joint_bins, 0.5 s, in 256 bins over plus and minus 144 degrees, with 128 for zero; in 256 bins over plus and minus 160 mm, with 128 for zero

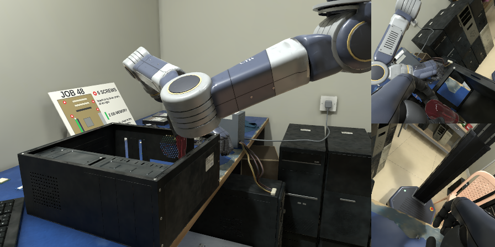R joints 2 68 -79 35 90 -108 -143, 483 -73 47, 0 0 -100, -100 4 0, 8, tips 18 31 106, 18 64 108, 6 44 74, -10 41 66, -21 39 60. L joints 35 71 -70 68 103 -88 -71, 515 117 184, -2 -5 -100, 20 98 -5, 24, tips 17 -28 124, 21 -68 125, 5 -66 125, -13 -62 121, -28 -64 109. Torso joints 664. Base. Camera 33 822 411, 53 -81 -24, -84 -55 -2

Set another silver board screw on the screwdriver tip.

128 127 128 126 128 130 129 23 128 128 128 128 128 128 128 128 128 128 128 128 128 128 128 132 128 129 135 125 132 141 17 134 134 132 128 124 130 128 129 128 128 128 128 128 128 128 128 128 128 128
